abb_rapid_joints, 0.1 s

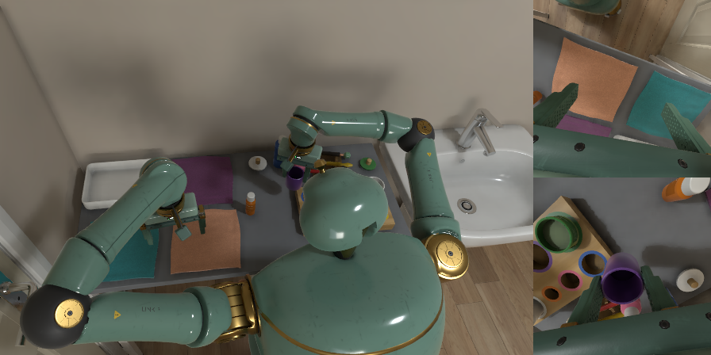R joints 125 19 -87 99 -115 117 -107, 507 -37 121, 1 0 -100, 52 86 1, 49. L joints 31 128 13 134 164 -98 70, 360 313 181, 0 0 -100, 0 100 0, 110. Torso joints 140. Base. Camera -128 279 996, 58 -21 -79, -27 -96 6
T_ROB_R: MoveAbsJ [124.6,18.9,-87.3,99.1,-114.5,116.8,-106.9], vmax, fine, tool0;
T_ROB_R: g_MoveTo 49.2;
T_ROB_L: MoveAbsJ [30.9,127.7,12.7,133.8,163.6,-97.5,70.5], vmax, fine, tool0;
T_ROB_L: g_MoveTo 110.0;
Set_torso [140.0];
Set_base [0.0,0.0,0.0];

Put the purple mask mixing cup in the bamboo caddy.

T_ROB_R: MoveAbsJ [124.5,24.9,-86.0,108.4,-113.5,117.5,-103.6], vmax, fine, tool0;
T_ROB_R: g_MoveTo 46.6;
Set_base [0.0,0.1,0.0];
